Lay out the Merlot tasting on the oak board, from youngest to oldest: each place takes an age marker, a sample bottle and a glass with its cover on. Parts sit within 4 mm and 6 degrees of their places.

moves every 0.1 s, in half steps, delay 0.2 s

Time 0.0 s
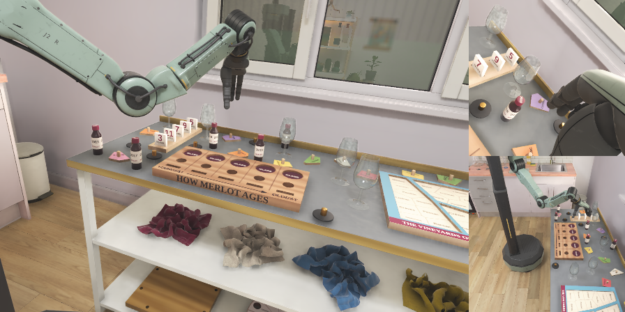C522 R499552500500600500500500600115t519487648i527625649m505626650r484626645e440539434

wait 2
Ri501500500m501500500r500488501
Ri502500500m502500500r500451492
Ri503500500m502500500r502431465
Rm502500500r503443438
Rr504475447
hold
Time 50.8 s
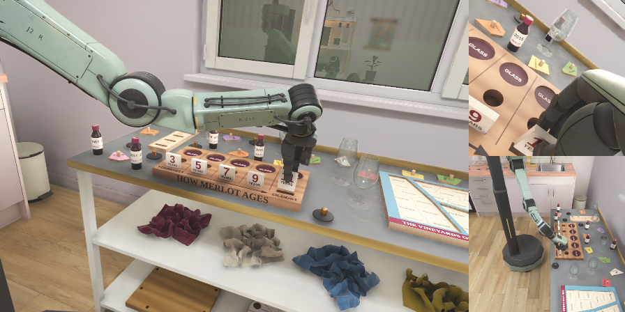C522 R546589436501600503535497594006t519542648i530568649m508568650r487552568e454534400

R499514498501500497500
R497514499502500495500
R497514499503500497500
R497512499
hold
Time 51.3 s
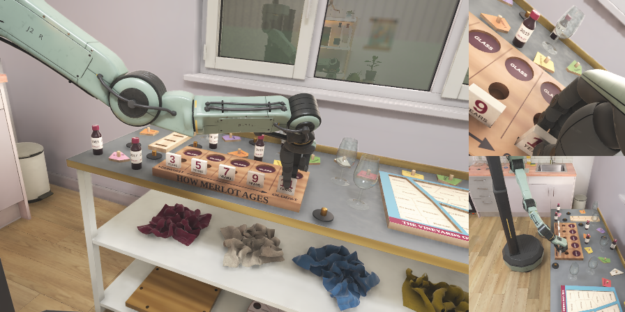C522 R546593436502600503533496594006t519542648i530568649m508568650r487552568e453535399

R500502500
hold
hold
Rt500511497i500495498m500495498
R500500500t500501500i500499500m500499500
Rt500499500i500501500m500501500
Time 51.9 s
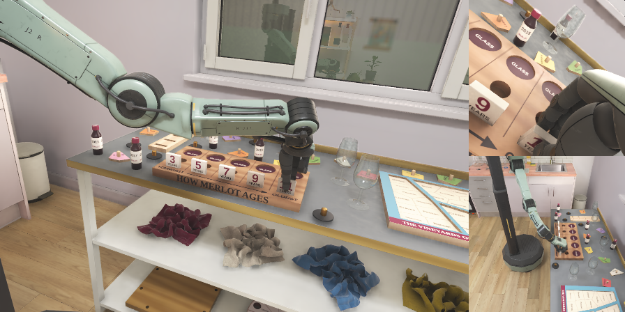C522 R545595436503600504533495594006t519542648i530568649m508567649r487552568e453535399

hold
Ri500501500m500501500
Rt500500499i500501500m500501500
Rt500496500i499505500m500505500r500500501
Rt500494500i500506500m500507500r500498505
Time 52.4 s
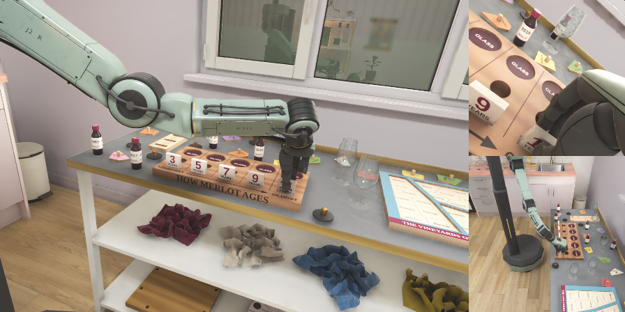C522 R545595436502600504533495594011t519540648i530570650m508569650r487552568e453535399

Rt501496500r500499506
Rt501499500r500499506
Rr500499506
Rr500498505
R500496500t500498500i500503500m500502500r500499504
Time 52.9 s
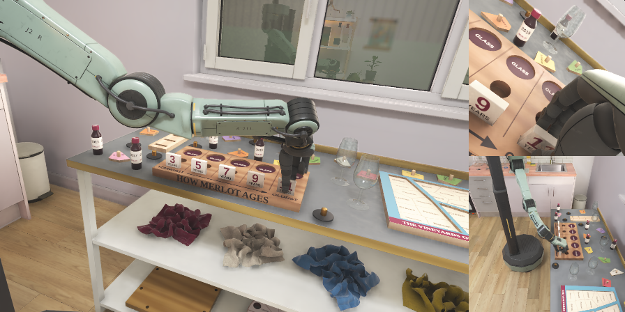C522 R545595436502600504533495594022t519535648i530576650m508577650r487550575e453535399

R500482500t500495500i500506500m500506500
R497466499t500492500i500509500m500509500
R497458499t500490500i500510500m500510500
R497456503500502500500t500489500i500510500m500510500
R482454532500504500500t500491500i500508500m500508500
